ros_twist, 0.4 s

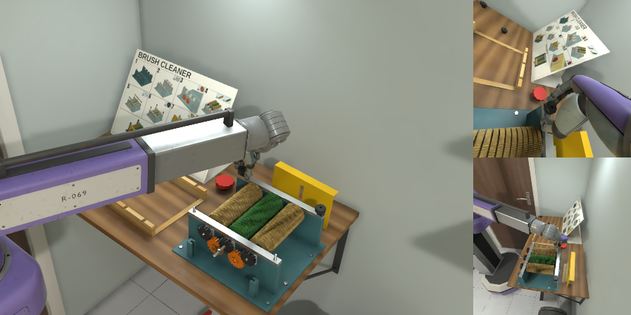R 738 -117 136, 0 0 -100, 50 86 0, 35, tips 15 23 122, 24 72 123, 7 74 123, -9 31 79, -18 32 70. Base. Camera -146 -721 955, 66 47 -59, 61 -79 5

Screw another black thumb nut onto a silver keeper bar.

twist: {linear: {x: 0.008, y: 0.012, z: 0.001}, angular: {x: 0.00, y: 0.00, z: 0.00}}
gripper: {position: 0.034}
thumb: {thumb_x: 0.000, thumb_y: 0.000, thumb_z: 0.000}
index: {index_x: 0.000, index_y: 0.000, index_z: 0.000}
middle: {middle_x: -0.002, middle_y: -0.004, middle_z: -0.001}
ring: {ring_x: 0.000, ring_y: 0.000, ring_z: 0.000}
little: {little_x: 0.000, little_y: 0.000, little_z: 0.000}
cmd_vel: {linear: {x: 0.000, y: 0.000}, angular: {z: 0.000}}
